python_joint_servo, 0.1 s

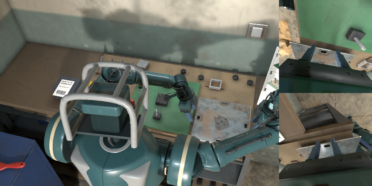R joints -66 122 30 72 -43 60 78, 473 -449 67, 0 29 -96, -100 -2 0, 36. L joints 92 -11 -114 62 -69 54 158, 469 -164 70, 0 -28 -96, 100 2 0, 64. Torso joints 490. Base. Camera -429 -300 1280, 60 26 -76, 30 -95 -9
right.servo_j([-1.159, 2.128, 0.519, 1.255, -0.744, 1.047, 1.356])
right.gripper.move(0.036)
left.servo_j([1.614, -0.189, -1.995, 1.079, -1.202, 0.950, 2.750])
left.gripper.move(0.064)
torso.move(0.490)
base.move(0.000, 0.000, 0.000)

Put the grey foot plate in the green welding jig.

right.servo_j([-1.159, 2.192, 0.409, 1.247, -0.624, 0.977, 1.297])
right.gripper.move(0.064)
left.servo_j([1.582, -0.206, -2.014, 1.054, -1.217, 0.930, 2.746])
